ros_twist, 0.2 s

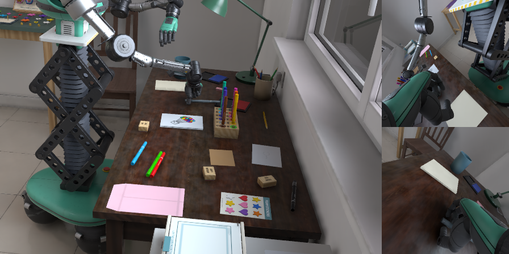R 488 9 -4, 0 0 -100, -3 100 0, 14, tips 17 26 107, 18 67 107, 7 44 74, -10 40 66, -21 39 59. L 347 188 197, 0 1 -100, 17 98 1, 14, tips 17 -26 106, 17 -67 108, 6 -43 74, -10 -40 66, -22 -39 59. Base. Camera 538 -1815 780, -1 90 -44, 100 5 8

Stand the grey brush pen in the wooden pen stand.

right_twist: {linear: {x: -0.002, y: -0.002, z: 0.006}, angular: {x: 0.00, y: 0.00, z: 0.00}}
right_gripper: {position: 0.014}
right_thumb: {thumb_x: 0.000, thumb_y: 0.005, thumb_z: -0.001}
right_index: {index_x: 0.000, index_y: -0.006, index_z: 0.001}
right_middle: {middle_x: 0.000, middle_y: 0.000, middle_z: 0.000}
right_ring: {ring_x: 0.000, ring_y: 0.000, ring_z: 0.000}
right_little: {little_x: 0.000, little_y: 0.000, little_z: 0.000}
left_twist: {linear: {x: 0.000, y: 0.000, z: 0.000}, angular: {x: 0.00, y: 0.00, z: 0.00}}
left_gripper: {position: 0.014}
left_thumb: {thumb_x: 0.000, thumb_y: 0.000, thumb_z: 0.000}
left_index: {index_x: 0.000, index_y: 0.000, index_z: 0.000}
left_middle: {middle_x: 0.000, middle_y: 0.000, middle_z: 0.000}
left_ring: {ring_x: 0.000, ring_y: 0.000, ring_z: 0.000}
left_little: {little_x: 0.000, little_y: 0.000, little_z: 0.000}
cmd_vel: {linear: {x: 0.000, y: 0.000}, angular: {z: 0.00}}
